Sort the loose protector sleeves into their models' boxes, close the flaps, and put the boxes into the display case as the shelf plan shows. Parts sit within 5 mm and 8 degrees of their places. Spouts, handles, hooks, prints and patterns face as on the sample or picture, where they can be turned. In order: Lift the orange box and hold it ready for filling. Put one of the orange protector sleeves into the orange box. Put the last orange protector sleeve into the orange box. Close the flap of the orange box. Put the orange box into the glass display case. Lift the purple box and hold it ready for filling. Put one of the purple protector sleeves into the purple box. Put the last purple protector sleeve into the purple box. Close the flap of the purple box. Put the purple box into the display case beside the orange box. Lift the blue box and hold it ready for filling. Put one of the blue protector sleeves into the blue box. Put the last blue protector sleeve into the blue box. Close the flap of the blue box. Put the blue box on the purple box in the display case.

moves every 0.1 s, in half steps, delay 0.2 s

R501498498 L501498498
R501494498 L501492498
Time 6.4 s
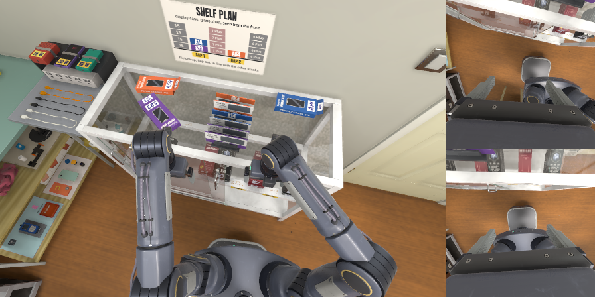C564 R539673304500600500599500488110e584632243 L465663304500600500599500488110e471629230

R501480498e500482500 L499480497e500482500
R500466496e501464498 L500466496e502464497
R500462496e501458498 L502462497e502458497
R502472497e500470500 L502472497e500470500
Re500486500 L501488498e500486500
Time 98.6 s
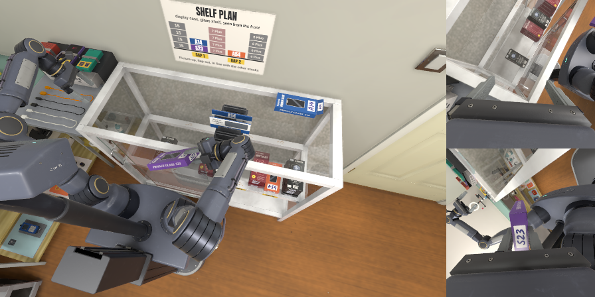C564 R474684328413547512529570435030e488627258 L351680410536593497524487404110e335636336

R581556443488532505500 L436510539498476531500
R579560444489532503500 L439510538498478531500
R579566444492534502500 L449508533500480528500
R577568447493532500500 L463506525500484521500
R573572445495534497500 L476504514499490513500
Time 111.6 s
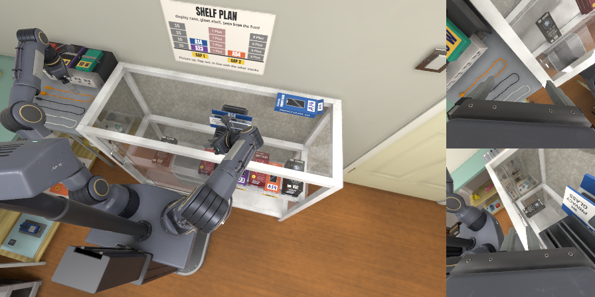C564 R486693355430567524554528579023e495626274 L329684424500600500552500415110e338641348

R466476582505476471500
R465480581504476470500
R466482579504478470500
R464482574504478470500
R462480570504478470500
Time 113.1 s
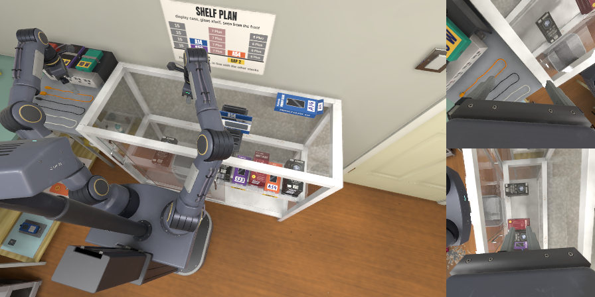C564 R466681400475597505519500598023e498638322 L328683424500600500552500415110e338641348

hold
hold
R503498495
hold
hold
R502500497
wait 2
B500496497
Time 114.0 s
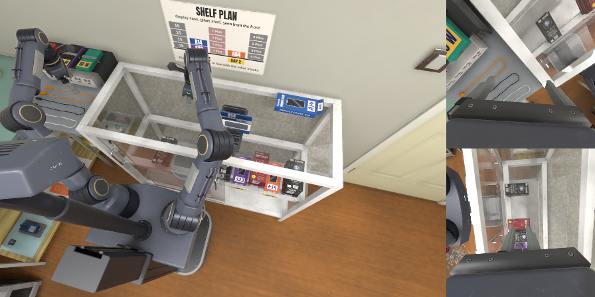C564 R466681400475597505520500598023e498638321 L328684424500600500552500415110e338641348

B501486488
B502471475
B502457463
B501448455
B501442450
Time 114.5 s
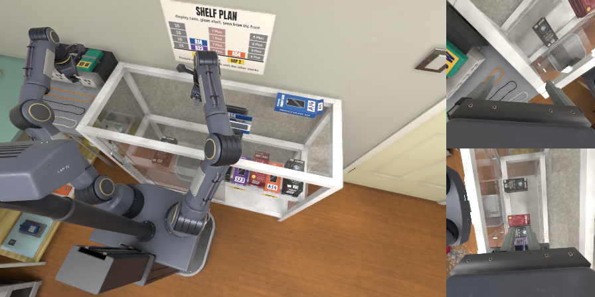C564 R480681396476597506524500597023e506638317 L343684427501600500548499412110e347641350

B501441449
B502446453
B502453459
B501466470
B501480481
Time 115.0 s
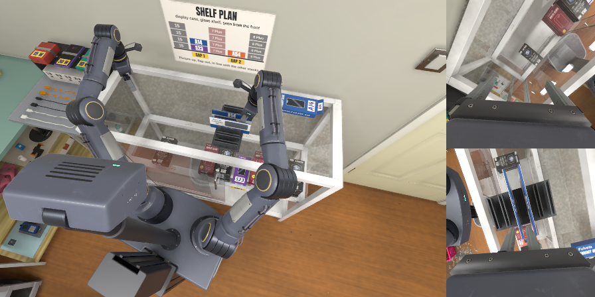C564 R529681375476597510541500591023e540638294 L401683430500600500531500405110e389641353

B501491491
B504488489
B508475478
B513460466
B515450457
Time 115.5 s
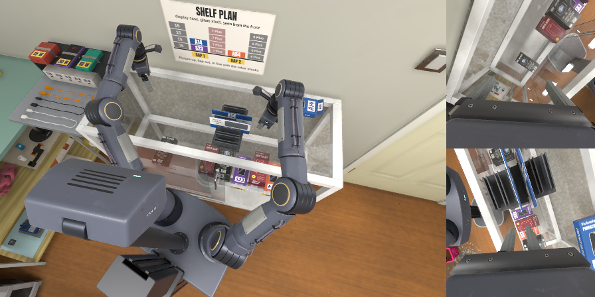C564 R543680367478597512547500588023e552638283 L419684430501600499525499403110e406641353

B516445453
B517443451
B516447453
B513456461
B510466470
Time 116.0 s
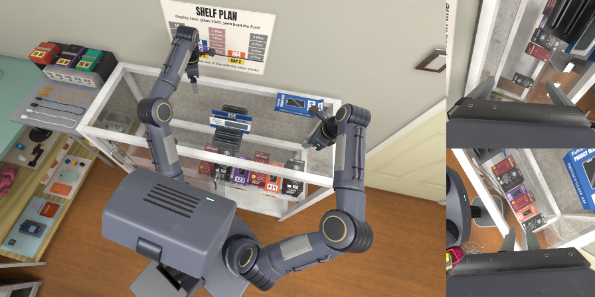C564 R589681343479597515561500579023e581638261 L477683426500600500509500400110e447641354

B507479481
B504491491
B507491490
B514480479
B522466466
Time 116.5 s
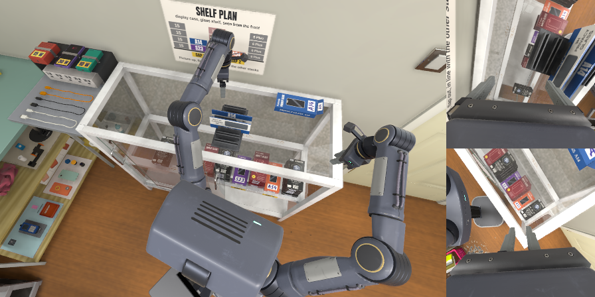C564 R608681329481597517567500574023e596638246 L503683421500600500501500400110e471641351

B528455457
B531450451
B532449450
B530452452
B526459458
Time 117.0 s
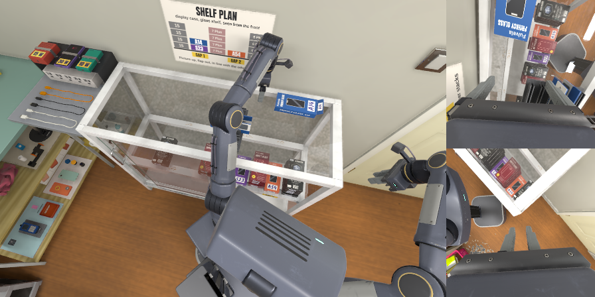C564 R643681308483597520577501563023e615639230 L552684414500600500486500401110e506641350

B520470468
B513480480
hold
hold
hold
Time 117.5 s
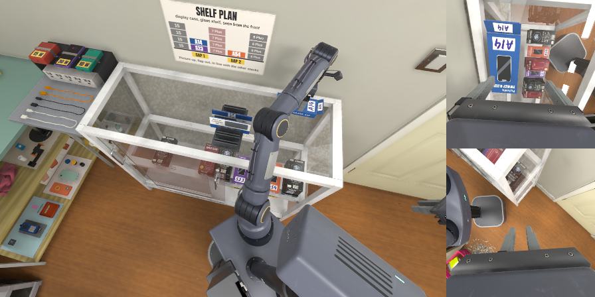C564 R669681286486597522584500554023e634638209 L591683402500600500475500403110e541641343

hold
hold
hold
hold
hold
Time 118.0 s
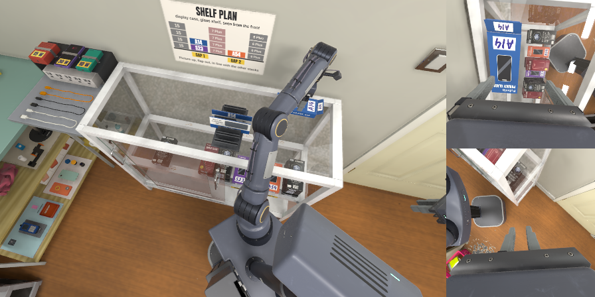C564 R668681287486597521584500554023e634638209 L590684403500600500475500403110e542641343

L501510505
L507522516
L510542531
L513554542
L513564542
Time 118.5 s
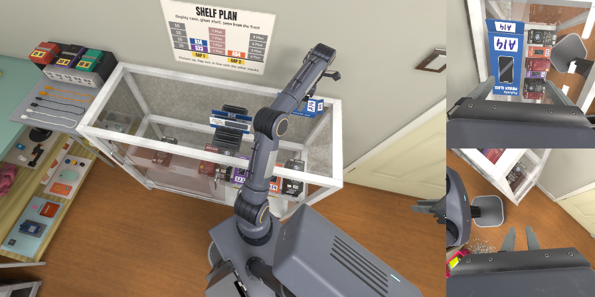C564 R668681287486597521584500554023e634638209 L591687405500600499475499403110e543643344

L510564534503498499500
L506560522
L502552508
L500544500
L499534497
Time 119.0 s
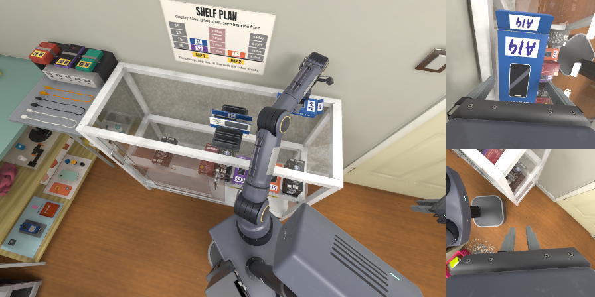C564 R668681287486597521584500554023e634638209 L594704415500600500476500403110e547650351

L499520497
L498508499
hold
L499498497
L499498497500500500475
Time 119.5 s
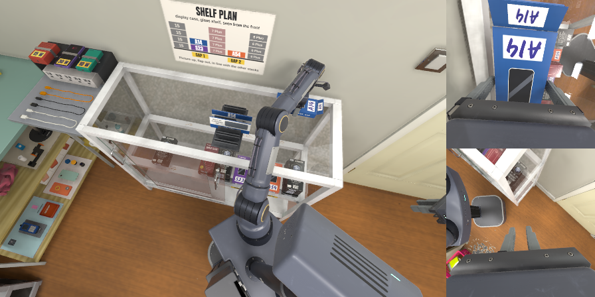C564 R668681287486597521584500554023e634638209 L594711415500600500475500403110e546651352

hold
hold
hold
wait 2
L499494497
L499480497
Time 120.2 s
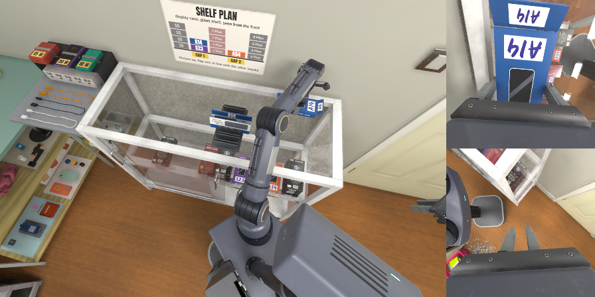C564 R668681287486597521584500554023e634638209 L594711415500600500475500403092e546651352

L499462495500500500492
L501438491
L504420481498500499500
L510422459495498497500
L516438433490496497500
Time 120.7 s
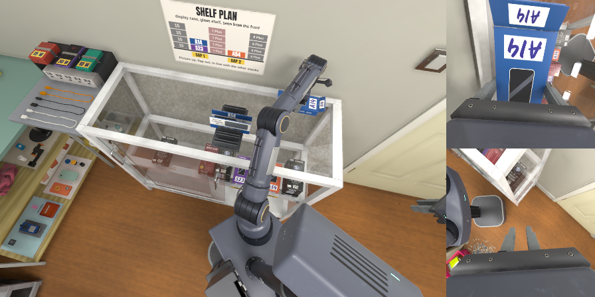C564 R668681287486597521584500554023e634638209 L594703415500600500476500403092e547651351

L521452408489496496500
L524464394487496495500
L528470387485494494500
L527472389485494494500
L528472387482494494500
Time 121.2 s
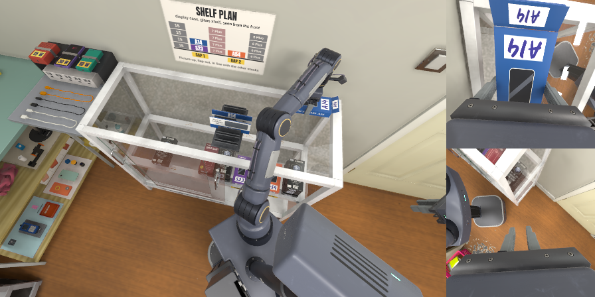C564 R668681287486597521584500554023e634638209 L599687393504600491479492403092e543640341

L527470389482496494500
L528470387485496494500
L526472390485494494500
L528470387485494494500
L529470390485494494500
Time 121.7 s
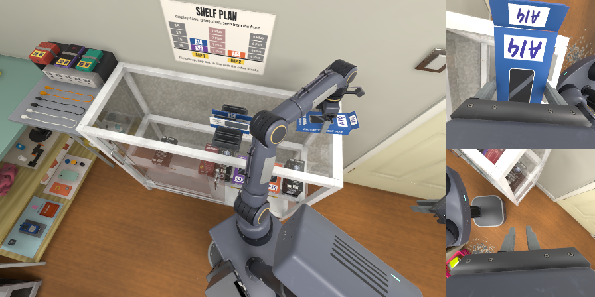C564 R668681287486597521584500554023e634638209 L606681367509597479483481403092e537634333

L528468387485496494500
L527470389483496493500
L526470390483494493500
L527470389485494494500
L527470389485494494500
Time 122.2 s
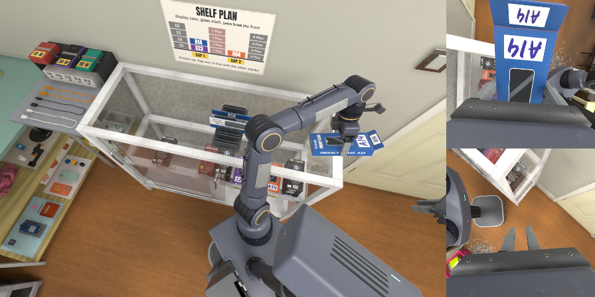C564 R668681286486597521584500554023e634638209 L614673338516593467486469406092e533630326

L527468389485496494500
L526468390485496494500
L527470393485494494500
L524474403485494494500
L519478419489496496500
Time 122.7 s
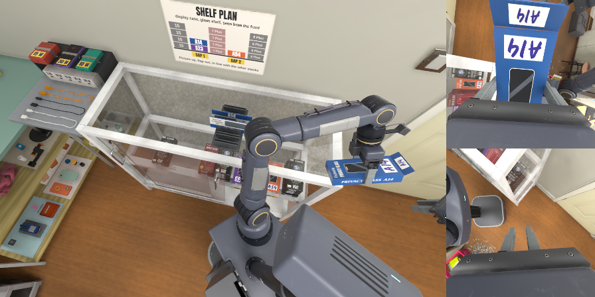C564 R668681286486597521584500554023e634638209 L621666308522587456489457410092e532628322

L512484447493498496500
L506490469
L500494488497500498500
L498498496498500499500
L498498499
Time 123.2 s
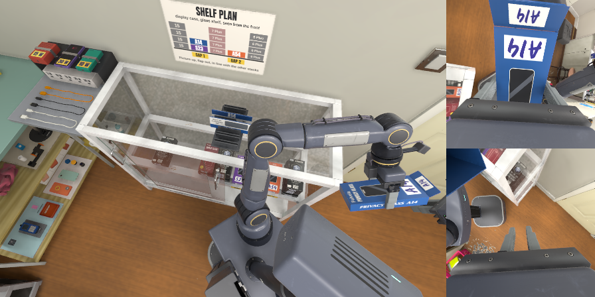C564 R668681286486597521584500554023e634638209 L626661290527582449490450414092e533627321

hold
hold
hold
B498503504
B491513516
B482525533
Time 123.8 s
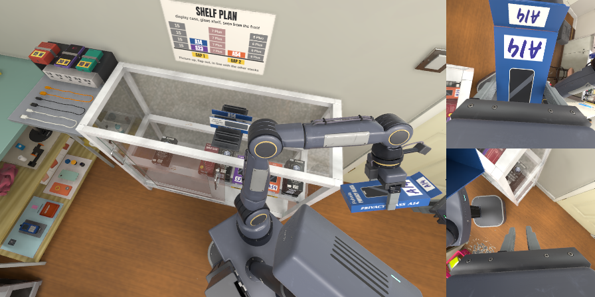C564 R668681286486597521584500554023e634638209 L626660290527581449490449414092e533627321

B474536548
B468543558
B467544559
B470540554
B476533544
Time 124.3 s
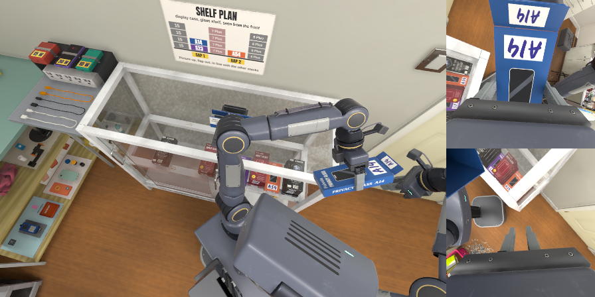C564 R643681309483597519576500565023e620638228 L602660307534581453501449414092e505627325

B485522529
B493511514
B496510513
L505500496 B493522525
B487538542
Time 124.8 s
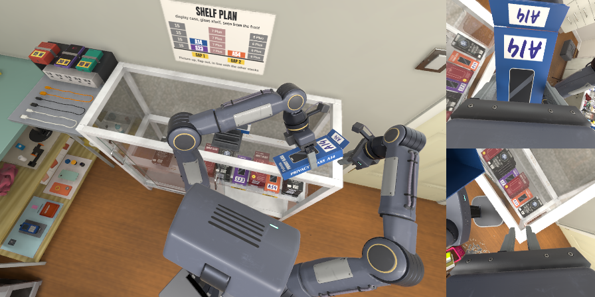C564 R615681329481597517567500575023e604639245 L574660321540581458513449415092e477627326

B483548552
B481552558
B481551557
B484543549
B488532536
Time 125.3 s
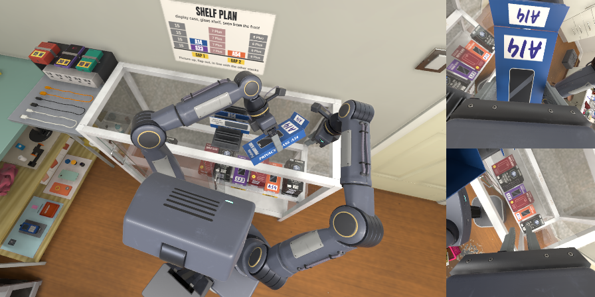C564 R582681352478597514554500584023e584638267 L543660338546581465526449418092e446627327

B494517521
B498510512
B499516517
B498531532
B497545547
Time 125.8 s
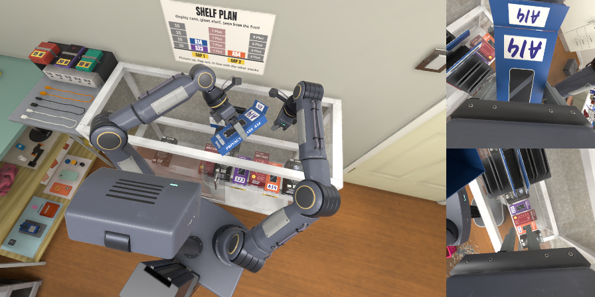C564 R556681366477597511544500590023e567639282 L518661347550581470536449421092e423627326

B495554556
B494556558
B495551554
B497542545
B498528530
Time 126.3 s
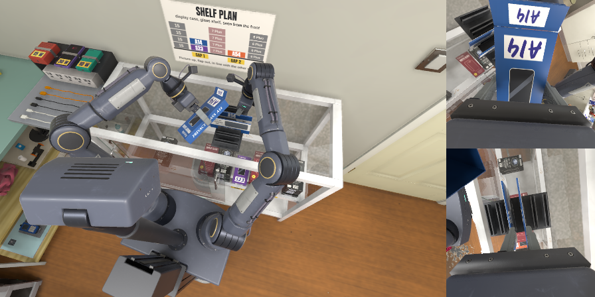C564 R509681388475597506526500597023e534638310 L476661363555581480550449430092e384627323

B499512513
hold
hold
hold
hold
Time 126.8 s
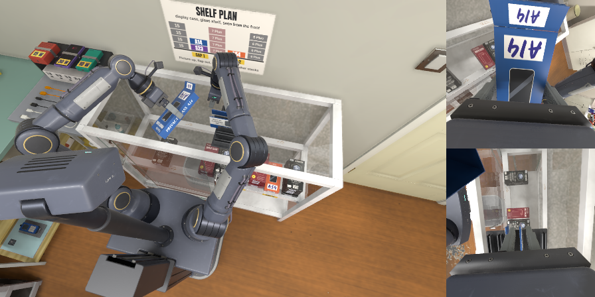C564 R492681394475597505519500598023e524638316 L460661366556581484555449433092e374627321

hold
hold
hold
hold
hold
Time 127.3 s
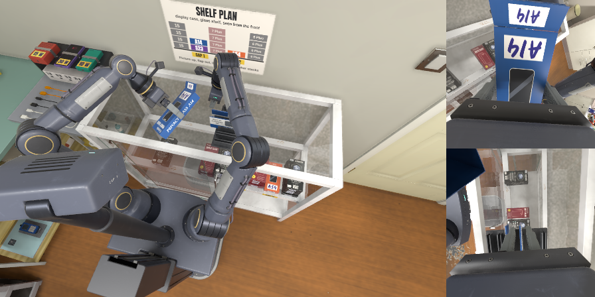C564 R492681394475597505519500598023e524638316 L460661367556581484555449433092e374627321

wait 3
R503508495500502500500
R507518495500504500500
R510532494500506500500
R510540494500506500500
R505544496
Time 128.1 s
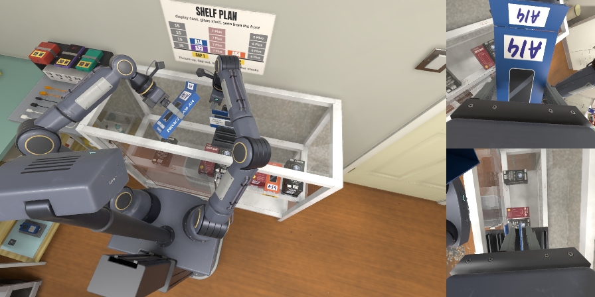C564 R493683394475597505521500598023e525638315 L461661366556581484555449433092e374627321

R498540496
R492532498
R494524499
R496514500
hold
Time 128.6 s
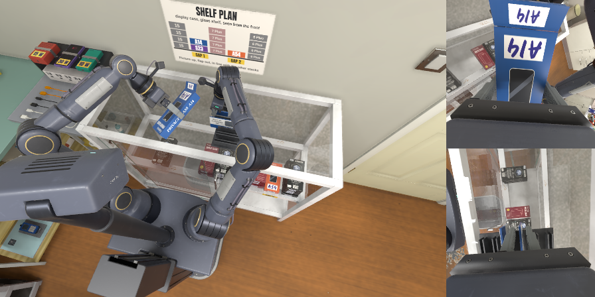C564 R493694394475597505523500597023e527639314 L461661367556581484555449433092e374627321

R499500497
R499498497502502501477
hold
hold
hold
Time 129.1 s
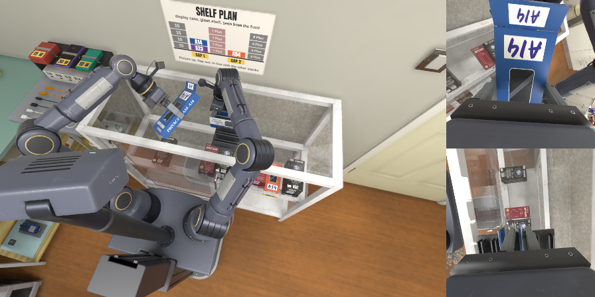C564 R493695394475597506524500597023e527639314 L461661366556581484555449433092e374627321

hold
hold
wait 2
R499496497
R504482498
R509464496
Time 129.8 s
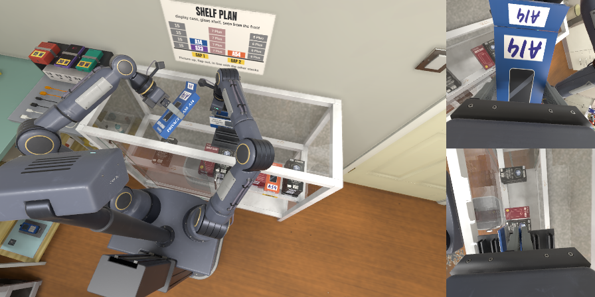C564 R493695394475597506524500597005e527639314 L461661367556581484555449433092e374627321

R516438493
R521416491
R524408495499504502500
R523416500499510506500
R520430505497518512500
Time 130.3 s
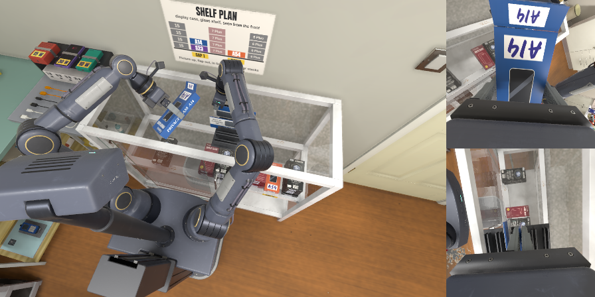C564 R496683393475596507524500597005e526637313 L461661366556581484555449433092e374627321

R517444510499526518500
R513456514498530520500
R512460516497532521500
R510464515497532521500
R509464517499532522500
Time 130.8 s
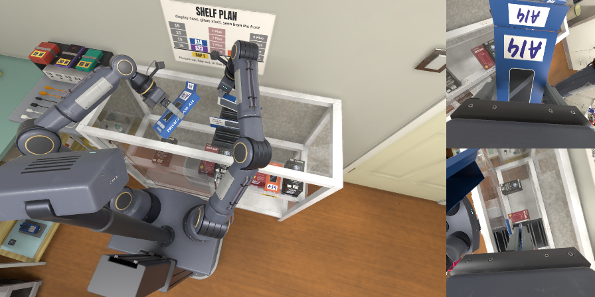C564 R501665395465593511541505591005e525639315 L461661367556581484555449433092e374627321

R508466518499532522500
R506470517499532522500
R506472517497532521500
R506472517497530521500
R505474519499532522500
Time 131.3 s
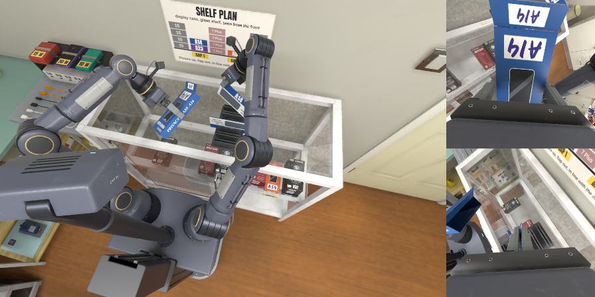C564 R504657400451584521564518575005e527640317 L461661367556581484555449433092e374627321

R502476520499532522500
R503474518499532522500
R503476518499530522500
R502478520499532522500
R502480520497532521500
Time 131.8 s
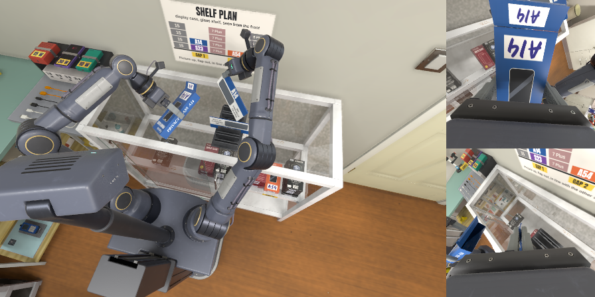C564 R505650406443574535577534553005e529640315 L461661366556581484555449433092e374627321

R505480519499532522500
R505480519499532522500
R505480519499532522500
R505480519499530522500
R507482520498532524500
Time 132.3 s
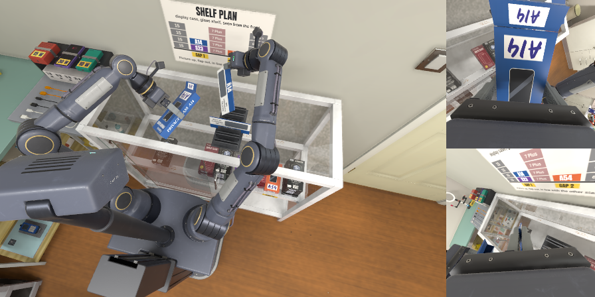C564 R506645412441563551581552529005e531638310 L461661366556581484555449433092e374627321

R507482520497532521500
R508480518497530521500
R510478519499532522500
R512478519499532522500
R513476517498530520500
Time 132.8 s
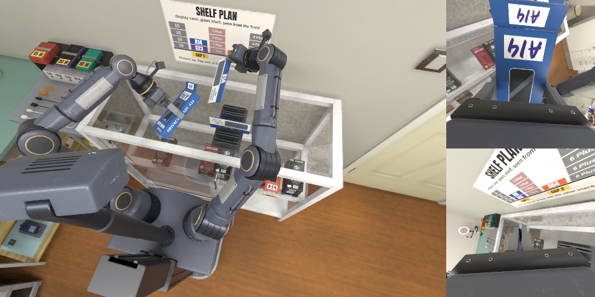C564 R509640418446553566573568505005e530636306 L461661366556581484555449433092e374627321

R514480515497526517500
R512482511498522515500
R508488507499514509500
R503492502500508504500
hold
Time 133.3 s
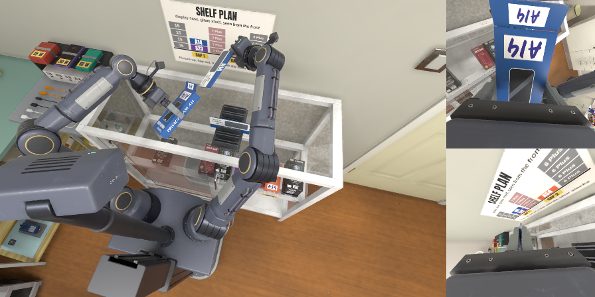C564 R512635423456546577558580486005e529634304 L461661367556581484555449433092e374627321

hold
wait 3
R497498498
R495498497
hold
hold
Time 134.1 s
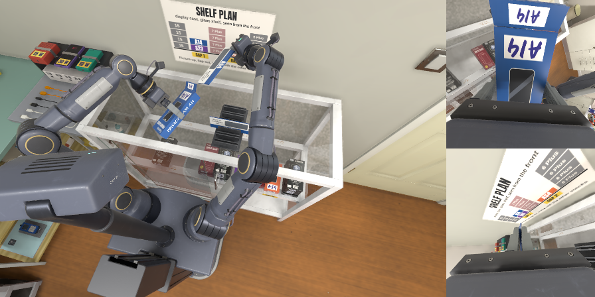C564 R513634423458545579556581484005e528634304 L461661366556581484555449433092e374627321

hold
R493504492500498500500
R484510484497496501500
R472514477495494501500
R465518473495492501500
R466520476496492502500
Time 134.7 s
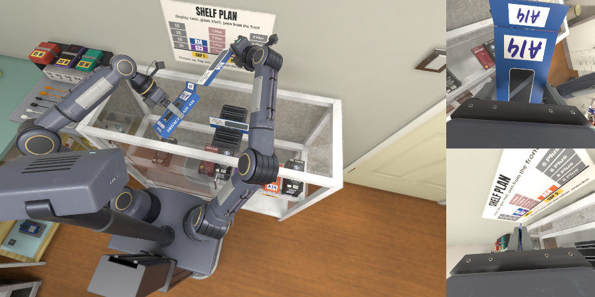C564 R510636422456546577556581484005e528633301 L461661366556581484555449433092e374627321

R471518483497494501500
R476514489
R479512492
R480510495
R481508493
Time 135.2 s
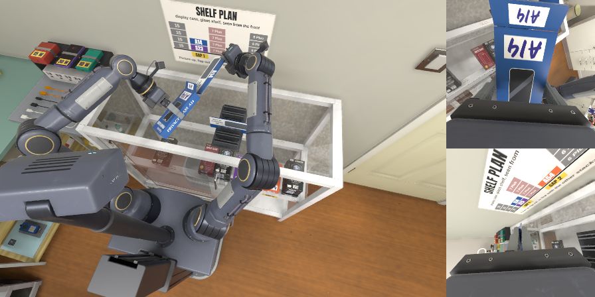C564 R503640417452547574556581484005e528632298 L461661366556581484555449433092e374627321

R486504485502504501500
R489500475504506500500
R492496463508510498500
R490496450508512498500
R480502438508514498500
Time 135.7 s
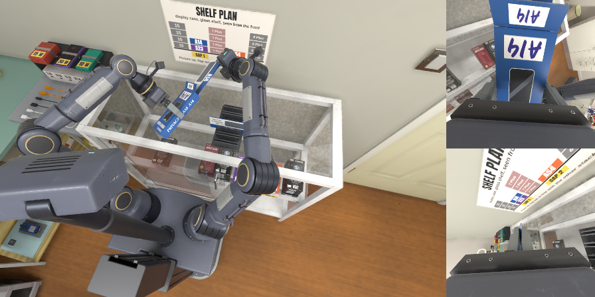C564 R499642415453546575556582484005e527630293 L460661367556581484555449434091e374627321

R469508429506512497500
R458516425504508498500
R451524425503504499500
R451526433
R455522442
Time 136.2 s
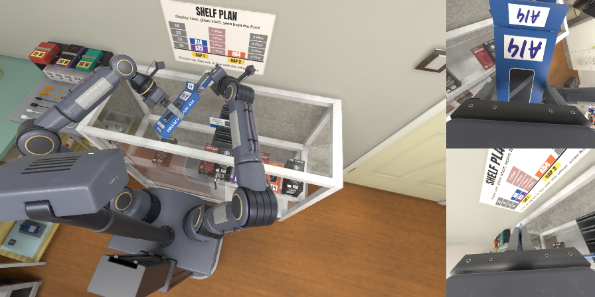C564 R493644399463542583556581484005e523626272 L461661366556581484555449433091e374627321

R467514458
R480508475500498500510
R489504487500498500508
hold
hold
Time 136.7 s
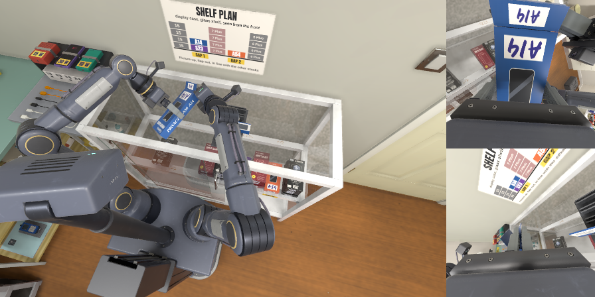C564 R483649386463541583556581484005e520627260 L461661366556581484555449433091e374627321

hold
hold
R501498498
R509494508
R520492518
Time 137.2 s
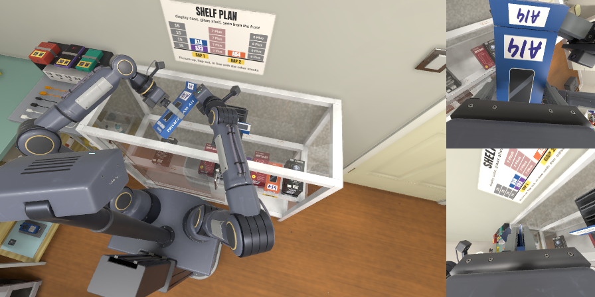C564 R482650386463541583556581484013e520627260 L461661367556581484555449433091e374627321

R532488532497502501500 L497500498501502498500
R542486538495504501510 L494500499501506498500
R550496529488506505500 L488502500505512496500
R549508512482510508500 L482504499507520495500
R549520496474512513500 L473504498509528492500
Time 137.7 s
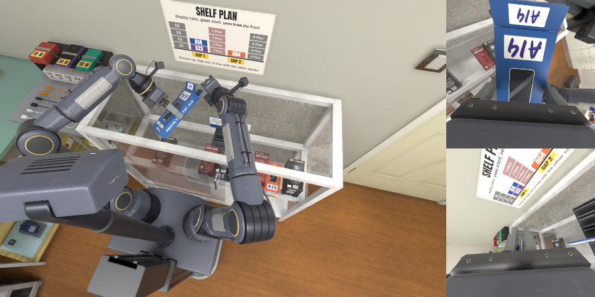C564 R490647393464544582555581481013e521626266 L460661367556581483552449431091e374627321

R544526484470514515500 L470506499510534490500
R544530479469516514500 L469508501510536490500
R544530479469516514500 L469508501510536490500
R544530479469516514500 L467508502510536490500
R544530479467516513500 L467508502512536491500
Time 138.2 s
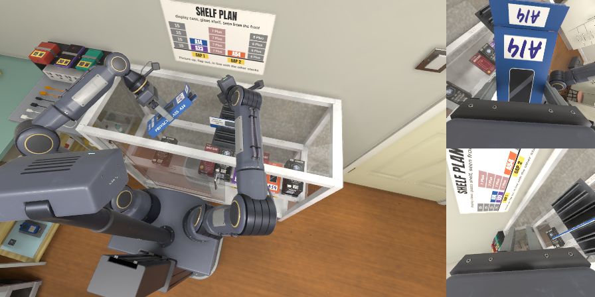C564 R503654391467559573541579454023e522626270 L453663367557578474526453416091e372628321

R543530478467514513500 L468508500513534489500
R543530478468514516500 L468508500511534488500
R543528478469516514500 L468508500510534490500
R543528478469516514500 L468508503510534490500
R541530477469516514500 L472508500509530492500
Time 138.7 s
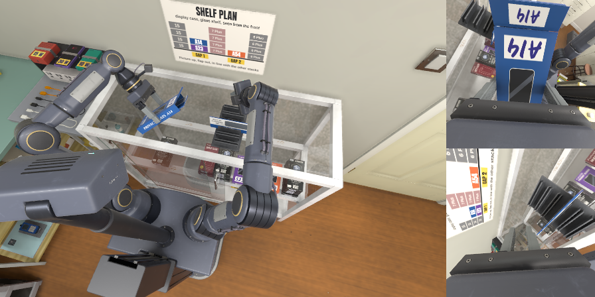C564 R515662386467575558522565428023e523627274 L444665368555575464493462408091e370629323

R541528477469514514500 L478506499507524495500
R544528477467514513500 L487502499506514497500
R542526476467516513500 L496500500503506499500
R544528477466516515500
R541526477468516516500
